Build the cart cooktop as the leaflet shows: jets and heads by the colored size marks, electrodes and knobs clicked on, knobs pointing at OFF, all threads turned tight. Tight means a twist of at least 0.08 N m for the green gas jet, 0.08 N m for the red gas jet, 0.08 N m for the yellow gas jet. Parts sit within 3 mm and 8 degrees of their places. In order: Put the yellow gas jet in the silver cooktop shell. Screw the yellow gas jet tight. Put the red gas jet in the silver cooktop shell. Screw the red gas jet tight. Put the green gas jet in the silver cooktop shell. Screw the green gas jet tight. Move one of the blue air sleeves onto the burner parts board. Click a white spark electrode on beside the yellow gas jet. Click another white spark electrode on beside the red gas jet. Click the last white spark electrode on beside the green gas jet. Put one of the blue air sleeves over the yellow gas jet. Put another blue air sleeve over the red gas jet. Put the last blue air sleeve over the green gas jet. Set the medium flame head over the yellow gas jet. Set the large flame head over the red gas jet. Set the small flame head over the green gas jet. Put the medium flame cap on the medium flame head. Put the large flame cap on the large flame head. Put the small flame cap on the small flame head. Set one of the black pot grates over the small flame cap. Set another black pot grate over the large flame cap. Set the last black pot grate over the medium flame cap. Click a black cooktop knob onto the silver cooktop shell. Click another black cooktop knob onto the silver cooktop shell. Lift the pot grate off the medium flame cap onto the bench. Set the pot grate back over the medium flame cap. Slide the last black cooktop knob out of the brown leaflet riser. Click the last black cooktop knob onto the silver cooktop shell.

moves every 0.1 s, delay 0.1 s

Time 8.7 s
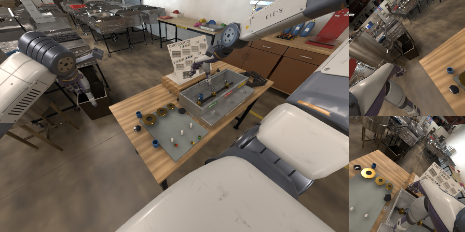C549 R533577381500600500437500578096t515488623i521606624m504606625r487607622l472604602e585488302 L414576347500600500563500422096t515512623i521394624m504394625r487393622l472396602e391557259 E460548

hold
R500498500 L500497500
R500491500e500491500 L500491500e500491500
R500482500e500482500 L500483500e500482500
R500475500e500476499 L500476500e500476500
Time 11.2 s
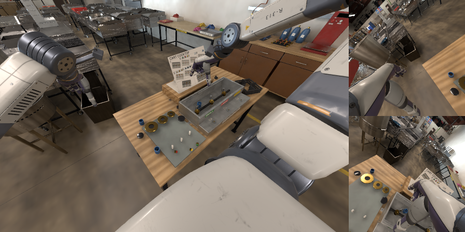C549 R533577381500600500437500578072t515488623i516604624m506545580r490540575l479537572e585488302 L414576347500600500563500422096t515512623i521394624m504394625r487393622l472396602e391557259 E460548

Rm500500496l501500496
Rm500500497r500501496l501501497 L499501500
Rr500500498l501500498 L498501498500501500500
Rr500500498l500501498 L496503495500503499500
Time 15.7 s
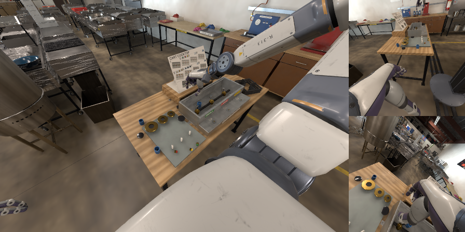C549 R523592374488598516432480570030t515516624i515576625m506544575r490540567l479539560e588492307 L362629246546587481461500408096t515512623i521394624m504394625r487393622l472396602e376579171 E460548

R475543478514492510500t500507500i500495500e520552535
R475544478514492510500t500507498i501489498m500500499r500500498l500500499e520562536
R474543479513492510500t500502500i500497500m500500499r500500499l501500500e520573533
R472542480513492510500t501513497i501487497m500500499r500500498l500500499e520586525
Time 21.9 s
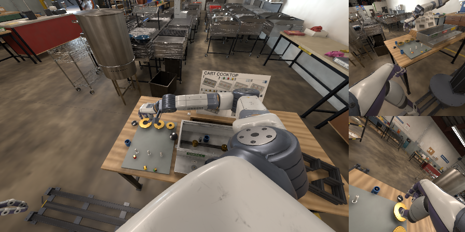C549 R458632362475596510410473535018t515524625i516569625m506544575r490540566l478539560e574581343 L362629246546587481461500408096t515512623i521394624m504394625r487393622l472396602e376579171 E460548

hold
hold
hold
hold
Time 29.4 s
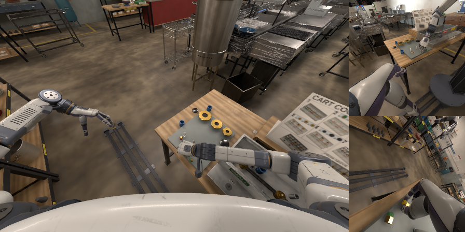C552 R515673315508597525405500532004t515533625i516559625m506544572r490540564l479539558e611603275 L403628331523587456411500454096t515512623i521394624m504394625r487393622l472396602e366578264 E500552

R501485500m500500497r500500497
R504479498496497501500m500500497r500500497l501500498
R509480494489493502500m500500497r500500497l500500498
R515486490485491502500
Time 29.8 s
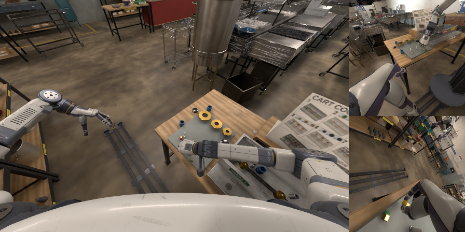C552 R516669314507597523405500531003t515533624i516559625m506544569r490540561l479539555e612600276 L403628331523587456411500454096t515512623i521394624m504394625r487393622l472396602e366578264 E500552

R517491488484490502500m500500497r500501497l500500498
R519495486483490502500
R519496486483490502500m500500497l500501498
R520497486483491502500
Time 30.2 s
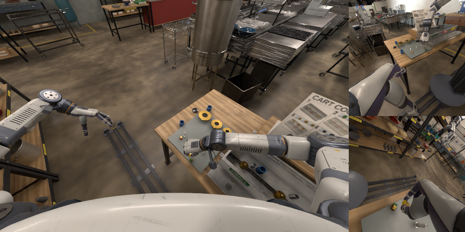C552 R522665308503600502401502517003t515533624i516559625m506544566r491540558l479539553e618587281 L403628331523587456411500454096t515512623i521394624m504394625r487393622l472396602e366578264 E500552

R519497485483491502500m500501498r499501499
R520497486482490502500
R519497486483490502500m500501499r500501499l500501499
R518497486483490501500
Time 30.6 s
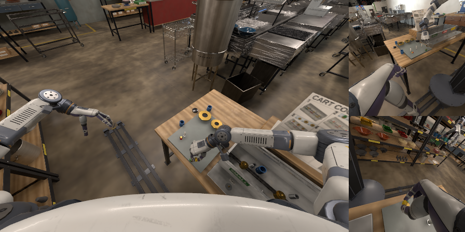C552 R531663301501597476400501501004t515533624i516559625m507545563r490541557l479540551e620581282 L403628331523587456411500454096t515512623i521394624m504394625r487393622l472396602e366578264 E500552

R517497485483490499500r500502499
R517497485483490497500e494500508
R517498485484490496500e493499510
R517498485484490496500
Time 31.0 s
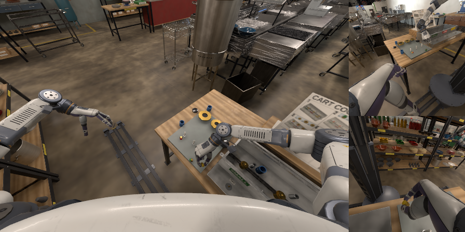C552 R538662294506590457401501489004t515533624i516559625m507545563r490543556l478541551e620582283 L403628331523587456411500454096t515512623i521394624m504394625r487393622l472396602e366578264 E500552

R518498485484490496500
R518498484484490495500
R518498484484490495500
R517498484483490495500
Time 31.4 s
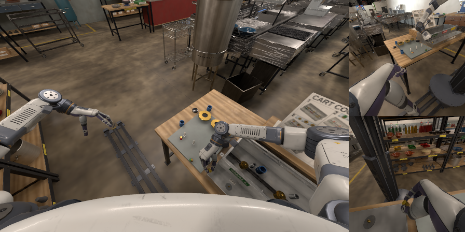C552 R546660286519576438404502473004t514533624i516559625m507545563r490543556l478541551e617583286 L403628331523587456411500454096t515512623i521394624m504394625r487393622l472396602e366578264 E500552

R516499485484490496500
R513504489487491496500
R508511493490494497500
R503512497494496498500
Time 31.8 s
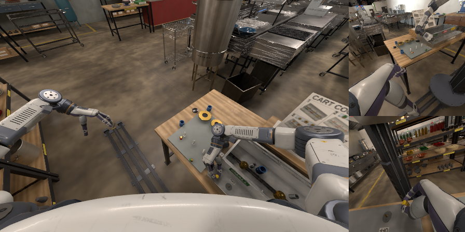C552 R552659281530562427408500462004t514533624i516559625m507545563r490543556l478541551e613586288 L403628331523587456411500454096t515512623i521394624m504394625r487393622l472396602e366578264 E500552

hold
R500501500
hold
Rt504519494i503484495l500501500
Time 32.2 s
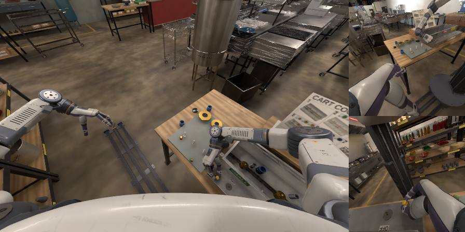C552 R553662280534557425409499458004t514533624i516559625m507545563r490543556l478541551e610589290 L403628331523587456411500454096t515512623i521394624m504394625r487393622l472396602e366578264 E500552

R500501500
R500504500
R500506500
R500506500
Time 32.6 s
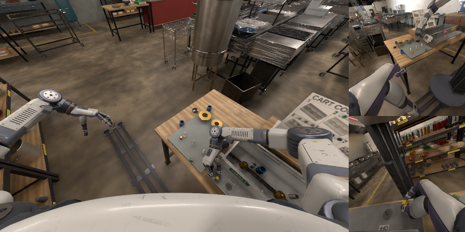C552 R553663280534557425409499458003t515535624i517560626m507545563r490543556l478542551e609589290 L403628331523587456411500454096t515512623i521394624m504394625r487393622l472396602e366578264 E500552

R500506500
R500500500
hold
hold
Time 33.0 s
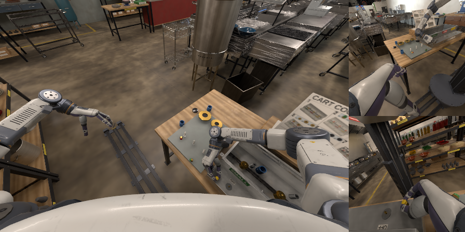C552 R553664280534557425409499458003t516535624i517560626m507545563r490543556l478542551e609590290 L403628331523587456411500454096t515512623i521394624m504394625r487393622l472396602e367578264 E500552

hold
hold
hold
R500499500t501514495i501485495
Rt500505498i500494498
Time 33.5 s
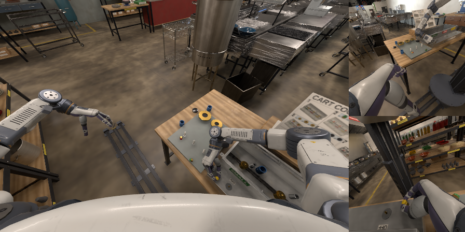C552 R553664280534557425409499458003t516535624i517560626m507545563r490543556l478542551e609590290 L403628331523587456411500454096t515512623i521394624m504394625r487393622l472396602e366578264 E500552

Rt500499500i500501500
Rt501497500i501503500
Rt501496500i501505500
Rt500494500i499506499m500500503r500499502l500499501
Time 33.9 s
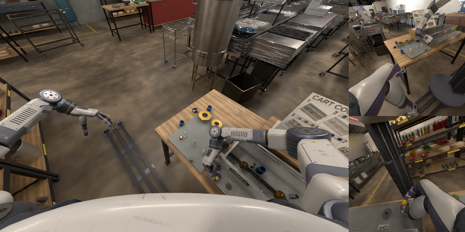C552 R553664280534557425409499458007t516532624i517562626m507545563r490543556l478542551e609590290 L403628331523587456411500454096t515512623i521394624m504394625r487393622l472396602e366578264 E500552

Rt499496500i499504499m500499506r500498506l501498505
Rm500498507r500498504l500498504
R500499500501500500500i499500500m500498505r500497504l501498506
R500498499505499502500i499499500m500500502r500499505
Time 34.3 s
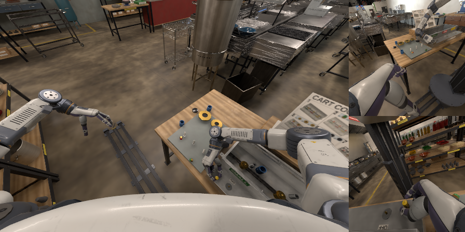C552 R553664280534557425409499458013t516527624i516567625m507544568r490541560l478540554e609590290 L403628331523587456411500454096t515512623i521394624m504394625r487393622l472396602e366578264 E500552

R500496499509497505500m500500502l501499504
R501493498513496508500m500500502
R501492498515495509500m500499503r500500502
R501492498516495509500m500500502r500500501
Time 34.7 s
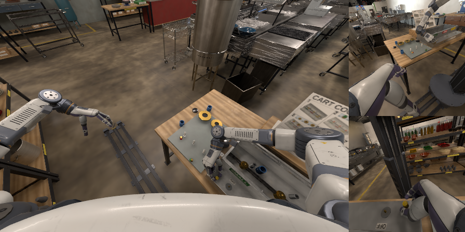C552 R553662279532570436411499454013t515527624i515567625m507543572r490540565l479539559e613587287 L403628331523587456411500454096t515512623i521394624m504394625r487393622l472396602e366578264 E500552

R500493498516495510500m500500502
R501493497516495510500m499501501
R501493497516495509500t499498500i500502500
R501493497515495509500
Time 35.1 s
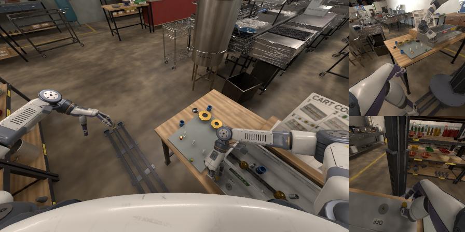C552 R553660279526585454414499448013t515527624i515566625m507543574r490540566l479539559e621581282 L403628331523587456411500454096t515512623i521394624m504394625r487393622l472396602e366578264 E500552

R501493497515494510500t500498500m500500501
R502494497515494511500e516486482
R502495497515495511500
R502495497515495511500
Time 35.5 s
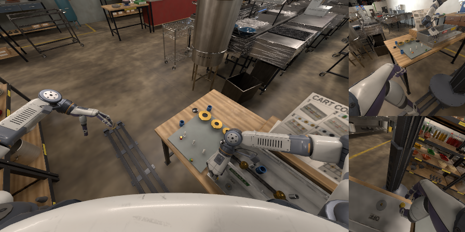C552 R553658279517596476419500441016t515525624i515568625m506543574r490540566l479539559e627576274 L403628331523587456411500454096t515512623i521394624m504394625r487393622l472396602e366578264 E500552

R502495496514495511500
R502496497511496509500
R502497498508497507500
hold
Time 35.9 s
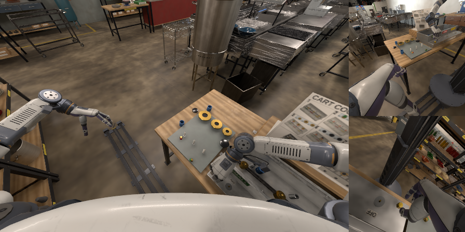C552 R554656279502600498423500436016t515525624i515568625m506543574r490540566l479539559e632572266 L403628331523587456411500454096t515512623i521394624m504394625r487393622l472396602e366578264 E500552

hold
R500500500500500500500
hold
R500502499
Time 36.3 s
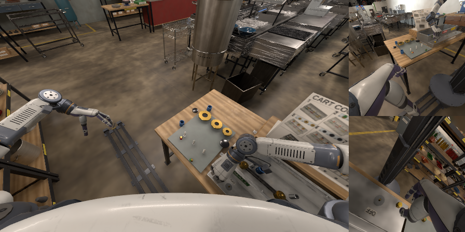C552 R554656279500600500424500435016t515525624i515568625m506543574r490540566l479539559e634571263 L403628331523587456411500454096t515512623i521394624m504394625r487393622l472396602e366578264 E500552

R500510499500499500500
R501518500500498501500t500506500i500495500
R501521500
R500520500i500495500
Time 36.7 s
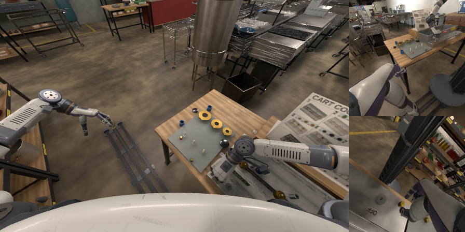C552 R554660278500600500425500434013t515528625i515566625m506543574r490540566l479539559e633573264 L403628331523587456411500454096t515512623i521394624m504394625r487393622l472396602e366578264 E500552

R500512500t500505500i501495500
Rt500504500i501495500
R500500500t500504500i501495500
Rt500502499i500497499
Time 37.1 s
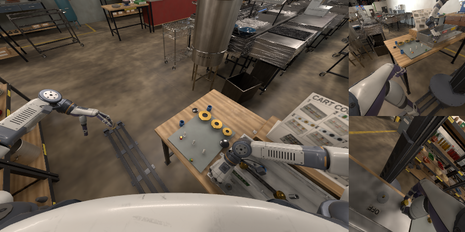C552 R554665278499600500425500434005t515532625i516562626m506543574r490540566l479539559e632575265 L403628331523587456411500454096t515512623i521394624m504394625r487393622l472396602e366578264 E500552

Rt501509497i501491497m500500498r500501499l500501499
Rt501515495i502486495m500500497r500500497l501500497
Rt501518494i502484494
Ri502484494m500500497r500500497l501500497
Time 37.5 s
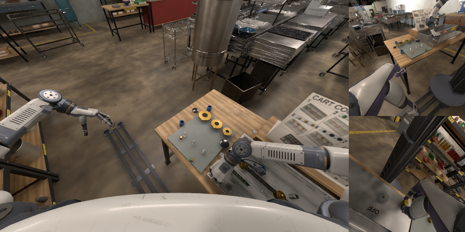C552 R554665278499600500425500434004t515533624i516560625m506543573r490540565l479539558e632575265 L403628331523587456411500454096t515512623i521394624m504394625r487393622l472396602e366578264 E500552

R500499500m500500497r500500497l501500497
R498492501500498500500t502517494i503484494m500500497
R494485504500497500500m500500497r500500497l500500498
R483484510500495500500
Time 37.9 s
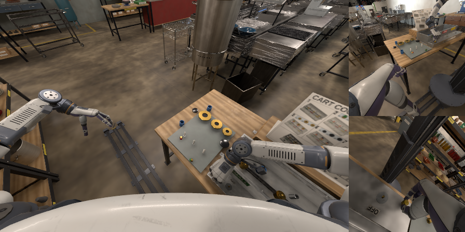C552 R553663279499600500426500432003t515534624i516560625m506544569r490540561l480539554e632575265 L403628331523587456411500454096t515512623i521394624m504394625r487393622l472396602e366578264 E500552

R472487516499493500500m500500497r500501497l500501498e483507531
R464489521500491500500
R460488524500490500500m500500497
R458487525500490500500m500500497r499501499l500501499
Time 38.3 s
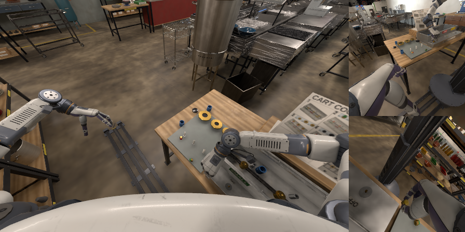C552 R542657286499600500434500425003t515534624i516560625m506544566r491541558l479540552e626577276 L403628331523587456411500454096t515512623i521394624m504394625r487393622l472396602e366578264 E500552

R459487523500491500500
R464489520500492500500
R470491517500493500500m500501499r500501499l500501499
R477493514500495500500
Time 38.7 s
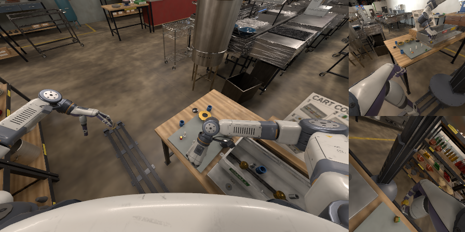C552 R526652295500600500444499417003t515534624i516560625m506544563r490541557l479541552e612581292 L403628331523587456411500454096t515512623i521394624m504394625r487393622l472396602e366578264 E500552

R485495509501496500500
R493497504
R498499501
R500500500e499497502
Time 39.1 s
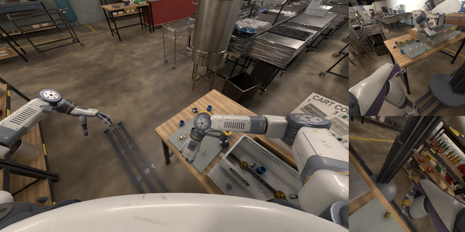C552 R521650298500600500448500415003t515534624i516560625m506545563r490542556l478542551e605582298 L403628331523587456411500454096t515512623i521394624m504394625r487393622l472396602e367578264 E500552

hold
Rt503516495r500501499
hold
R500500500 B497497496
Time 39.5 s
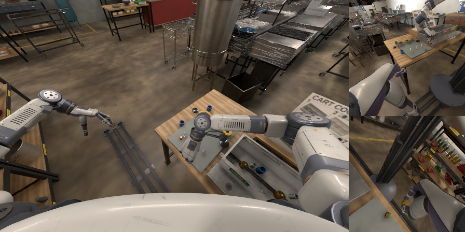C552 R521651299500600500448500415003t515534624i516560625m506545563r490542556l478542551e605581298 L403628331523587456411500454096t515512623i521394624m504394625r487393622l472396602e366578264 E500552

B491492488
B483485478
B476479469
B469472461
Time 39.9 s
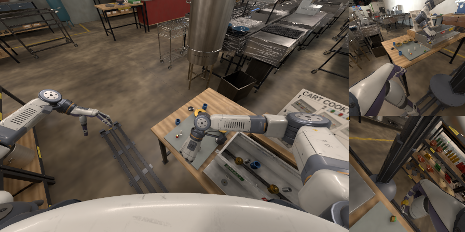C552 R521651298500600500448500415003t516534624i516560625m506545563r490543556l478542551e604581300 L403629331523587456411500454096t515512623i521394624m504394625r487393622l472396602e366578263 E500552

B465466454
B461460448
B458455442
B458450439
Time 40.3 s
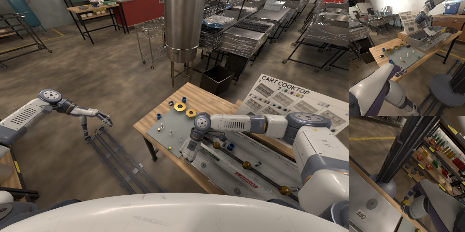C552 R521651298500600500448500415003t516534624i516560625m506545563r490543556l478542551e601581302 L403629331523587456411500454096t515512623i521394624m504394625r487393622l472396602e364578263 E500552

B458445436
B459441434
B462439434
B465439435
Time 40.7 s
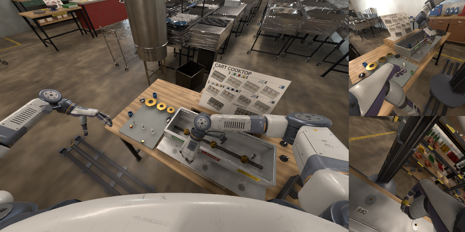C552 R521651299499600501448500415003t516534624i516560625m506545563r490543556l478542551e600581302 L403628331523587456411500454096t515512623i521394624m504394625r487393622l472396602e362578263 E500552

R499500500499500500500 B469440437
B475442440
B480447446
B483453452
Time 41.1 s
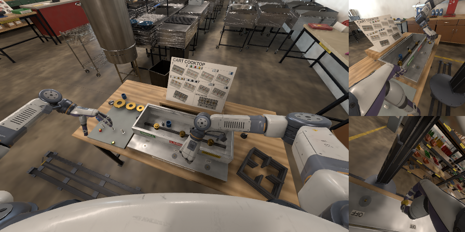C552 R520651299499600500448499415003t516534624i516560625m506545563r490543556l478542551e600582302 L403628331523587456411500454096t515512623i521394624m504394625r487393622l472396602e362578263 E500552

B487459459
B492466466
B495475474
R498500501500500499500 B496484483
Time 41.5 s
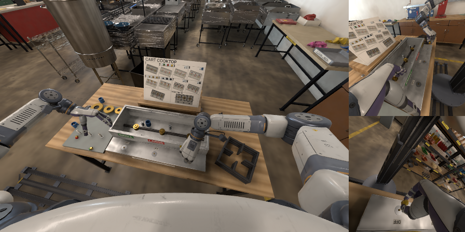C552 R520651299499600500448499415003t516534624i516560625m506545563r490543556l478542551e602582300 L403628331522587456411500454096t515512623i521394624m504394625r487393622l472396602e364578264 E500552

hold
hold
hold
hold
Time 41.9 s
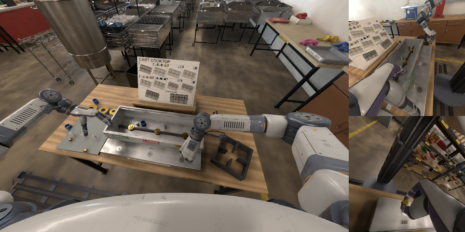C552 R520651299500600500448500415003t516534624i516560625m506545563r490543556l478542551e604581299 L403628331522587456411500454096t515512623i521394624m504394625r487393622l472396602e366578264 E500552

hold
hold
hold
R500500500
